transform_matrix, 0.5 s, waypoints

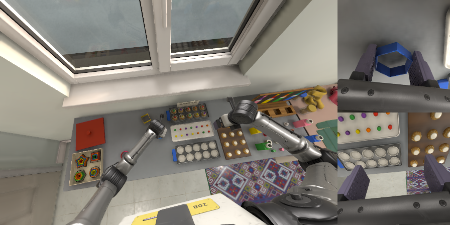R 320 -340 236, 0 0 -100, 0 -100 0, 94. L 384 19 25, 0 0 -100, -56 -83 0, 55. Head -12 69. Camera 215 -11 838, 35 -7 -93, -20 -98 0
right matrix: 1.000 0.000 0.000 0.320 0.000 -1.000 -0.001 -0.340 0.000 0.001 -1.000 0.236; gripper: 0.094
left matrix: 0.829 -0.560 -0.001 0.384 -0.560 -0.829 -0.002 0.019 0.000 0.003 -1.000 0.025; gripper: 0.055
head: -0.202 1.200

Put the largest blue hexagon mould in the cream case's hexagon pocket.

right matrix: 1.000 -0.001 0.000 0.320 -0.001 -1.000 -0.001 -0.340 0.000 0.001 -1.000 0.236
left matrix: 0.834 -0.551 0.001 0.365 -0.551 -0.834 -0.003 0.088 0.003 0.002 -1.000 0.061; gripper: 0.054
head: -0.204 1.200
